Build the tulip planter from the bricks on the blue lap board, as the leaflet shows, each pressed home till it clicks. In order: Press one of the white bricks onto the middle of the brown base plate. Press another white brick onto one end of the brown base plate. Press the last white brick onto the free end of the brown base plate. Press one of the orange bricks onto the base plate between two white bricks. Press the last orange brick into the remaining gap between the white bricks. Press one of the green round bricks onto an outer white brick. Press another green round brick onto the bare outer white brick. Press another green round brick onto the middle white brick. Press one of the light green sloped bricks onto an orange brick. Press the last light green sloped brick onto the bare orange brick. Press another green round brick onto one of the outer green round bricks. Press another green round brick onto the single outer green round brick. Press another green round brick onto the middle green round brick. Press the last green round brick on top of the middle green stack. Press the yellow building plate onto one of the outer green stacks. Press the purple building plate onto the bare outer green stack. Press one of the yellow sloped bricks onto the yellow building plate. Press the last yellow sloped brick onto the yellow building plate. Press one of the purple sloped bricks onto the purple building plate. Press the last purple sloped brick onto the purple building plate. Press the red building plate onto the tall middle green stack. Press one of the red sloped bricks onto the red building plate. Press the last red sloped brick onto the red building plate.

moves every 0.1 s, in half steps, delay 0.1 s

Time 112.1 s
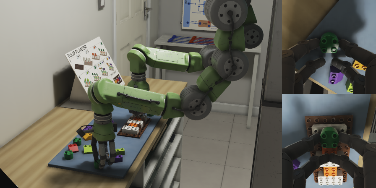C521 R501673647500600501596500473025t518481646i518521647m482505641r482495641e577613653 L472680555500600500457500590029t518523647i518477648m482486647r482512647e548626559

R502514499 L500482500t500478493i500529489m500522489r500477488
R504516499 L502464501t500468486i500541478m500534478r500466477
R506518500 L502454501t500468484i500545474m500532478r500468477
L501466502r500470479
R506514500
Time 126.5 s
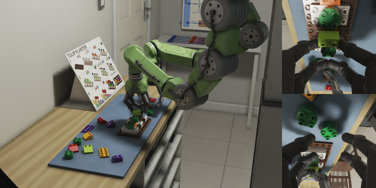C521 R514672668496590457600500491043t519470646i518529647m482529646r482471647e585613660 L501668648508597523404501527024t518519646i518479647m482494641r482504641e548628580

L500504494517500495500
L498504492517500495500
L500506494514500496500
L501508496510498499500
L501512498
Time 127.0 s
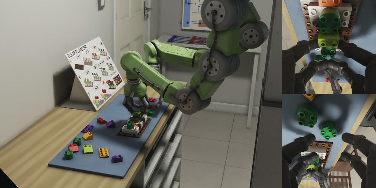C521 R514672668496590457600500491043t519470646i518529647m482529646r482471647e585613660 L501670647511593535404501527024t518519646i518479647m482494641r482504641e550630575

L501512498502500499500
L499508498
L498504499
L499508498
L501512498
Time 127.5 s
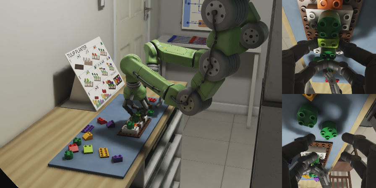C521 R514672668496590457600500491043t519470646i518529647m482529646r482471647e585612660 L500672647511593536404501527024t518519646i518478647m482494641r482504641e550630575

L503518497
L503524495
L503520495
hold
hold
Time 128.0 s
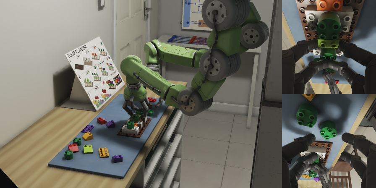C521 R515672668496590457600500491043t519470646i518529647m482529646r482471647e585612660 L500673647510593536404500527024t518519646i518479646m482494641r482504641e550630575

R499514490 L501512498t500476489i500536483m500520488r500480488
R497528482 L502504499t500492498i500513497m500507497r500493497
R498528484 L502502499t500501500i500500501m500499500r500501500
R498518494t500502500i500497500m500498500r500503500 L502500499t500501500i500499500
R502512499t500508500i500492500m500492500r500508500 Lt500502500i500499500m500499500r500501500
